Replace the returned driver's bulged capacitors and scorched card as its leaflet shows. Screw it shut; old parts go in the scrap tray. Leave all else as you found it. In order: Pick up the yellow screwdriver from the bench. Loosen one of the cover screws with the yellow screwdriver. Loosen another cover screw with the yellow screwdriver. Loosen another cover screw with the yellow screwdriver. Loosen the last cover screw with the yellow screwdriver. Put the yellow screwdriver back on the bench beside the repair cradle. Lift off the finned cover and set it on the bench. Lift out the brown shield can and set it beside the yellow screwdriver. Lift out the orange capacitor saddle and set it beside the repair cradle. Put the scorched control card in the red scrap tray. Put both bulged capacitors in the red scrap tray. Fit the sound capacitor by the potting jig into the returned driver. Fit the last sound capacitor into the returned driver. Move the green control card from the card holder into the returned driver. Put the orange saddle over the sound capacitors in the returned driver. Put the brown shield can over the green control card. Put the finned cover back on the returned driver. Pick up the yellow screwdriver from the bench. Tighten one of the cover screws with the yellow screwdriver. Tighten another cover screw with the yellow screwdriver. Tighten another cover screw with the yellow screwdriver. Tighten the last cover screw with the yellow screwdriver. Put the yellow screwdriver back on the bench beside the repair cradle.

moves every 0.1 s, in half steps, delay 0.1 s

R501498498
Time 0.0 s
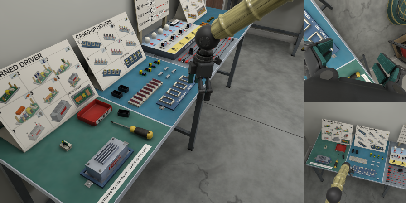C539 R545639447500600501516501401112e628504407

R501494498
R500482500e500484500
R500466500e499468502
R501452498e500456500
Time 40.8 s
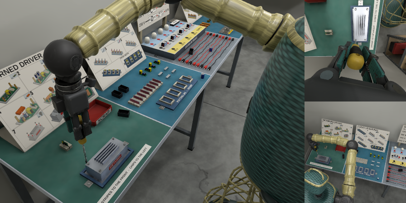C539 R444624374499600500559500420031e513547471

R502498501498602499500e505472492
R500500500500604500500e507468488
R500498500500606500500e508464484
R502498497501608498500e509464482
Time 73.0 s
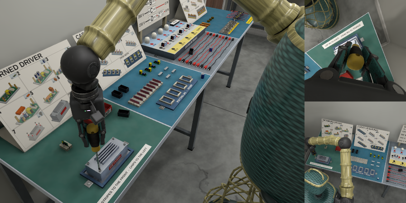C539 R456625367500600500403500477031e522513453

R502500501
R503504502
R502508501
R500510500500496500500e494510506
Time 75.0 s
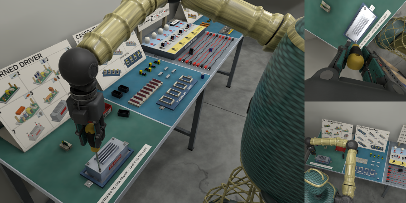C539 R455626367500600500600500491031e513546471

R500504500499394502500e494536510
R500504500500394500500e495534508
R500504500500396500500e496528507
R503504499500396500500e496528507
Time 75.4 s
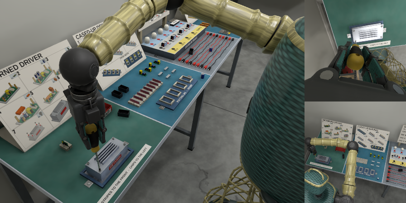C539 R455626367500600500577500564031e512553473

R503504499500396500500e495526504
R503504499500396500500e494526501
R502504501500394500500e494528501
R502504501500396500500
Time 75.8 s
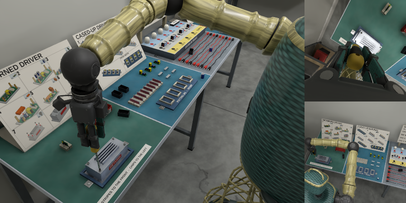C539 R455626367499600500511501599031e511558474

R502502501500408500500e497516501
R502494501503446499500
R500488500503496499500
R498488499503548499500e500486496
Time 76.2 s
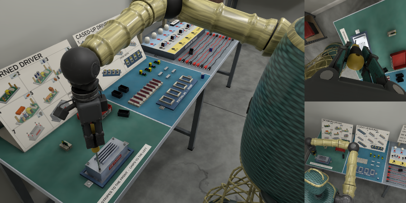C539 R455625367500600500461500592031e511561475

R501494498500586500500e500486496
R501500498500602500500e501480494
R498500499500604500500e503476495
R498498499500604500500e503476495
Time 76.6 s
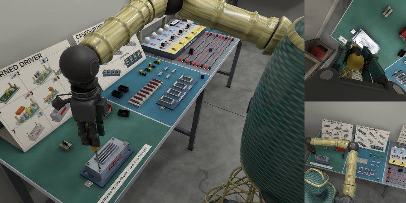C539 R455624367500600500522500598031e511557474

R500498500500604500500
R500500500500602500500e505474496
R499498502500602500500e505478496
R500498500498604499500
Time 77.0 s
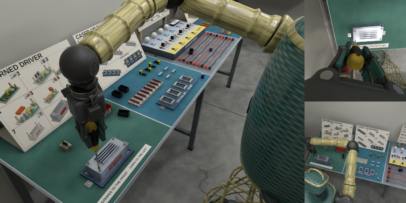C539 R455624367500600500584500555031e512552473

R500498500498604499500e505470492
R500498500501606498500e505472492
R500500500501604498500e506470490
R499498502500604500500e507466488
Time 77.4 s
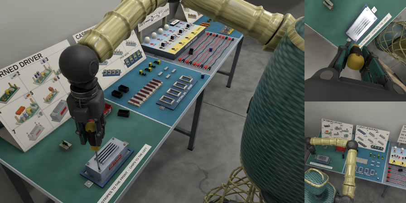C539 R455624367500600500598500480031e513546471

R502498501500604500500e509464489
R501498503500606500500e508462486
R500498500498606499500e510460485
R500498500501608498500e510458480
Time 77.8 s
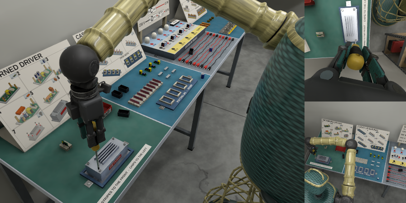C539 R455624368499600500555500417031e515538469

R503498499501608498500e511458479
R503500499500608500500e512456477
R503498499500608500500e515454476
R502498501500608500500
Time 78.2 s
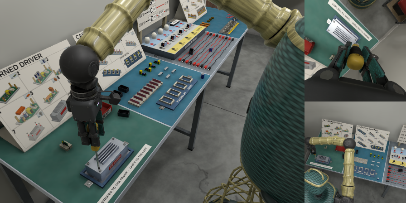C539 R455624368500600500479500402031e517529464

R501500498498608499500e516452467
R501500498498610499500e514454466
R501500498501614498500e517452461
R500498500500588500500
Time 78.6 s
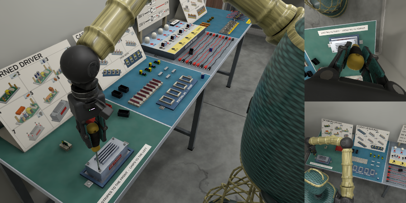C539 R455625368500600500414500449031e520518457

R501498498500542500500
R500498500500510500500
hold
hold
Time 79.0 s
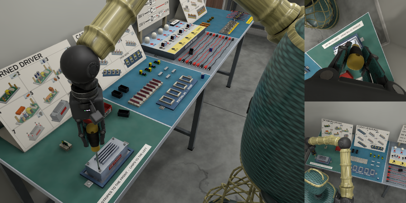C539 R455625368500600500403500477031e522513452

R503500499
R503504502
R503508502
R502510501500492500500
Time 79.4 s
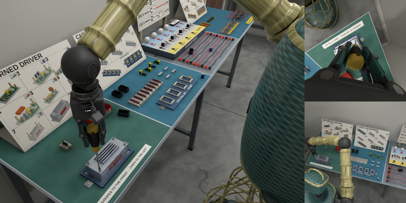C539 R456625368500600500403500477031e523513453

R500506500500454500500e488528523
R497504501500412500500e482548541
R496504502500392500500e481556542
R496502502499390502500e481554538
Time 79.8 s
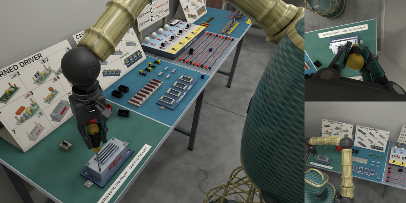C539 R456626368500600500422500438031e520518457

R497504501499390502500e483552534
R498504499499392502500e485550528
R498504499499390502500e486550527
R498504499499390502500e485550524
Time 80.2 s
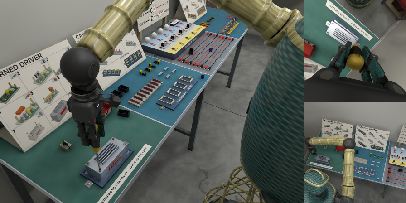C539 R455626368500600500491500400031e517529464

R498504499500392500500e486548522
R498504499500392500500
R498504499499392502500e490542515
R501504498499392502500e490544515
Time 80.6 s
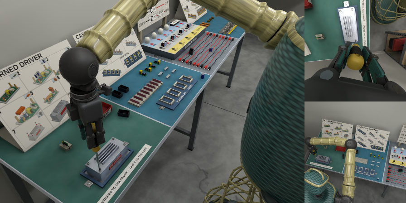C539 R455626368500600500566500425031e514538468

R500504500499392502500e492540514
R498504499500394500500e491538511
R498504499500396500500
R501504498501396503500e493532507
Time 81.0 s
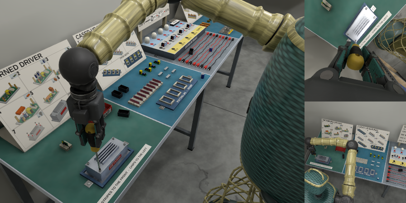C539 R455626367500600500600500495031e513546471

R501504498499394502500
R500504500499396502500e494530506
R500504500500396500500e494532506
R503504499499396502500e496530507
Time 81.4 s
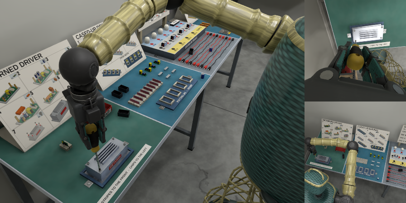C539 R455626367500600500575500566031e512552473

R503504499499396502500e497526508
R502504501500394500500e495528504
R502504501500394500500e494526501
R502504501501396498500e496522502
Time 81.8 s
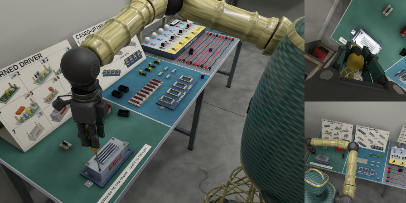C539 R455626367499600499507501600031e511558474

R502500501502416501500
R500492500502456501500
R500486500503508499500e499496494
R500488500503558499500e502484497
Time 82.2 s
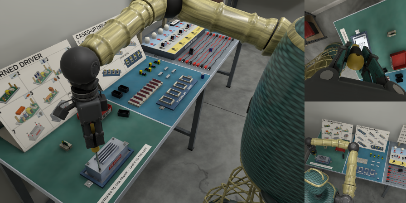C539 R455625367500600499461500592031e511560475

R501496498500590500500e501480494
R499500497500602500500e504478498
R498500499500604500500e503478495
R497498501500604500500
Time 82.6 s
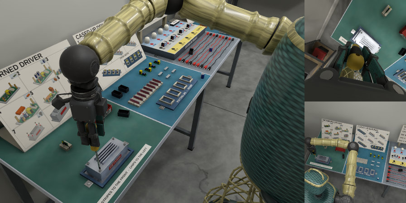C539 R455624367500600500526500597031e511557474

R500498500500602500500e505474496
R500498500500602500500
R500500500499604497500e504474493
R500498500498606499500e504476493
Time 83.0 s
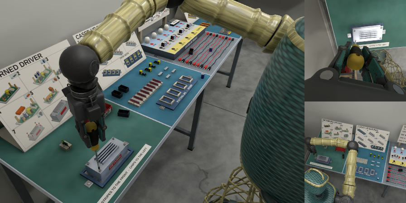C539 R455624367500600500586500552031e512551473

R500500500500604500500e504476493
R500498500500604500500
R500498500501606498500e507464488
R499498502501606498500e508468491
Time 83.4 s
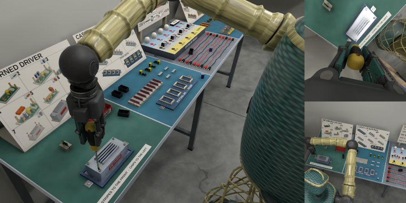C539 R455624367500600500597500476031e513544471

R499500502500608500500e509466489
R502498501500608500500
R503498499500608500500e511458483
R501498498500608500500e511462483
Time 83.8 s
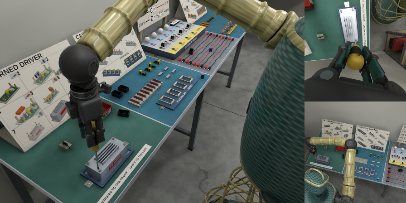C539 R455624368500600500551500414031e515536468

R502500501498608499500
R502498501498610499500e513454475
R503496499501610498500e513456475
R501500498501608498500
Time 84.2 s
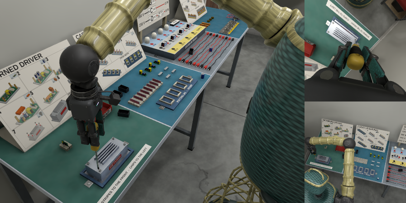C539 R455624368500600500472500404031e518527464

R501500498500608500500e517452466
R501500498500610500500
R503498499500608500500e518450459
R501498498500576500500
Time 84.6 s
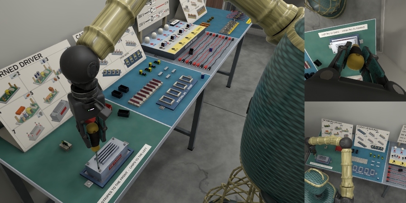C539 R455625368500600500411500454031e521517456

R500500500500532500500
hold
hold
R504500498
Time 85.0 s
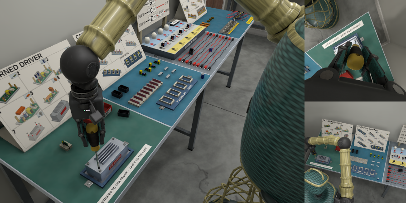C539 R455624368500600500403500477031e523512452

R505502496
R504506498
R502510501500492500500
R501508503500454500500e489528526
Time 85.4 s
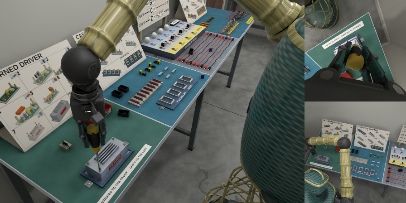C539 R456625367500600500403500476031e523512451

R499502502500412500500e482548543
R498502503500392500500
R498502503500390500500e484552542
R499502502499390502500
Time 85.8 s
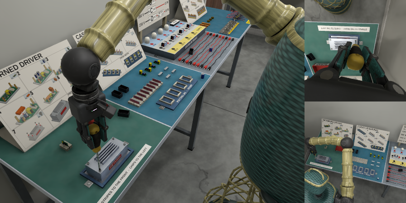C539 R456626368500600500436500423031e520520458

R497502501499392502500e484552533
R497502501500392500500
R497502501500392500500e486550527
R497502501499392502500
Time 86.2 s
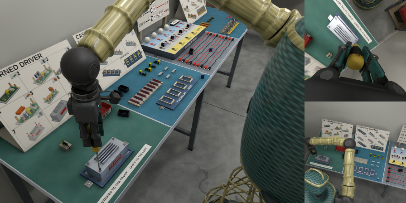C539 R455626368500600500512500401031e517530465

R498502499499394502500e488546519
R498502499500392500500e489546517
R499502497500390500500e489544514
R499502497500390500500e490540513
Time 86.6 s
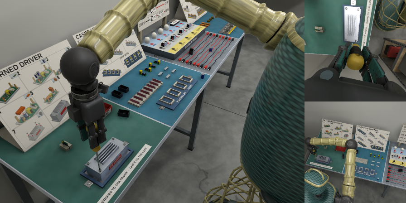C539 R455626368500600500580500440031e514540469

R499502497499394502500
R500502500499396502500e494536513
R500502500500396500500
R500502500500396500500e493534507
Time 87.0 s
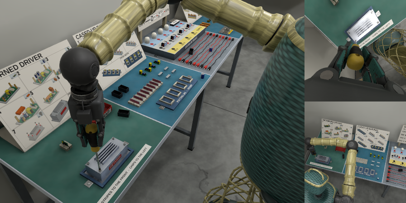C539 R455626367500600500599500515031e512547471

R501502498500398500500
R501502498500398500500e494530506
R503502499500396500500e496530510
R502502501500394500500e496530507
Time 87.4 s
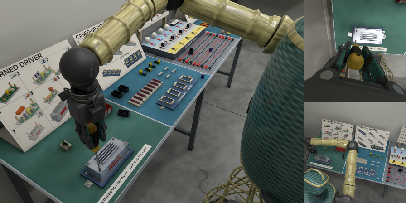C539 R455626367500600500561500579031e511553473

R502502501500394500500
R502502501500396500500e496522502
R502502501502398501500e494528501
R502498501503416499500
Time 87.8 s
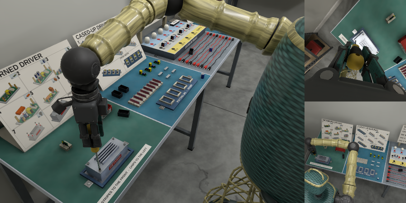C539 R455626367499600499487501599031e511558475

R500490500501456498500
R500486500502506501500e500488496
R501488498502558501500e502482497
R501496498500592500500e501480494
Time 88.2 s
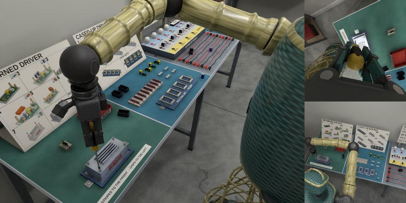C539 R455624367499600500470500595031e511560475

R498500499501604498500e503478495
R498500499500604500500e503476495
R498498499500602500500e505474496
R500498500500604500500e505474496
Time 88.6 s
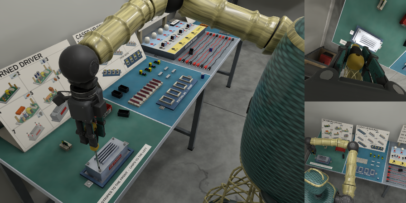C539 R455624367500600500544500590031e511555474

R500498500500604500500
R500498500498604499500e506470494
R500498500498604499500e504476493
R499500502501602498500e506474494
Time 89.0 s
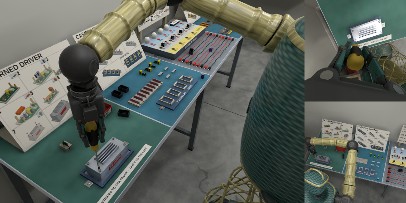C539 R455624367500600500594500533031e512549472

R499498502501604498500e506468490
R500498500500606500500e508466491
R502498501500608500500e509464489
R502498501500608500500e510460487
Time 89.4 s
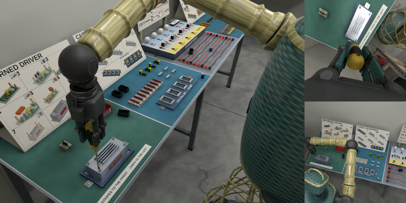C539 R455624367500600500591500458031e514543470

R500498500500608500500e510460485
R500498500501608498500
R503500499499608497500e512458481
R502498501500608500500e512460481
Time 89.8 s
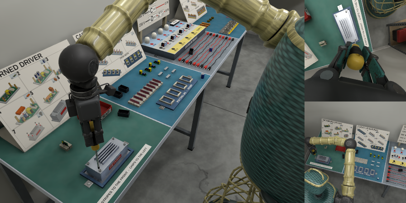C539 R455624368500600500532500405031e516533467

R502498501500608500500
R501498498500608500500e515452472
R501500498500610500500e515454469
R501500498500612500500e516452463
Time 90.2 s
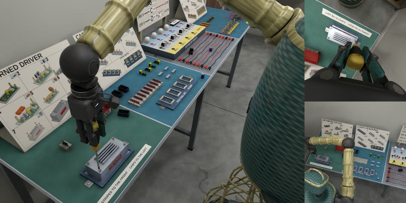C539 R455624368500600500453500412031e519524462

R501500498498614499500
R503498499498608499500e519450458
R503498499501570498500
R500498500501526498500
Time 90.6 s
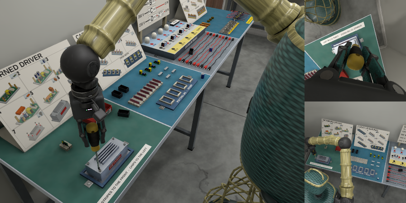C539 R456624367500600500404500472031e523513453

hold
hold
R503504499
R504506500
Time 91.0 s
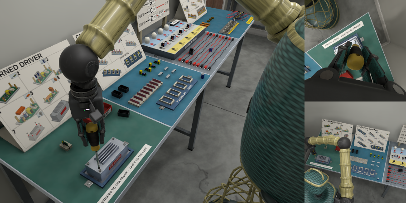C539 R455624368500600500403500477031e523511451

R502510501
R500510500499492502500
R500506500499454502500e488528523
R499504502500412500500e482548541
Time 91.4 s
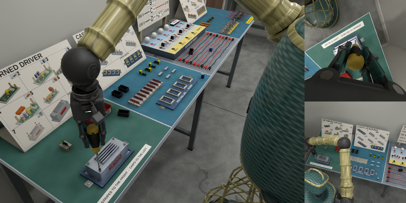C539 R456626368500600500404500471031e523512451

R498504503500390500500e480556547
R498504503499386502500e481556542
R499504502501388503500e482552536
R498504499501388503500
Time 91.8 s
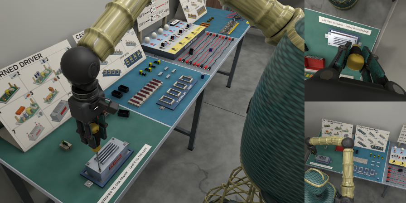C539 R455626368500600500454500411031e519522460

R498504499500390500500e485550528
R498504499500390500500e485554528
R497504501499390502500e487552525
R497504501499390502500
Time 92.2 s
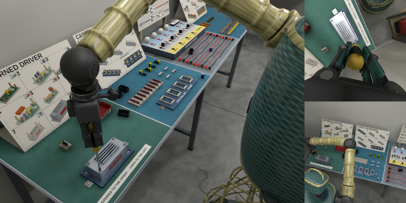C539 R455626368500600500533500406031e516532466

R498504499500390500500e489544517
R500504500500392500500e489544517
R500504500500390500500e490542515
R500504500499392502500e492538514
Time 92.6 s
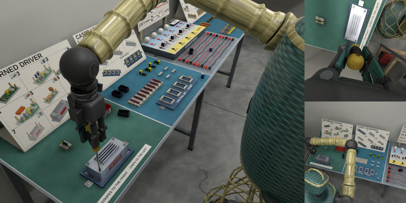C539 R455626367500600500591500459031e514541470

R501504498499396502500e492536509
R501504498500396500500e493534507
R500504500500394500500e493534507
R500504500500396500500e495532508
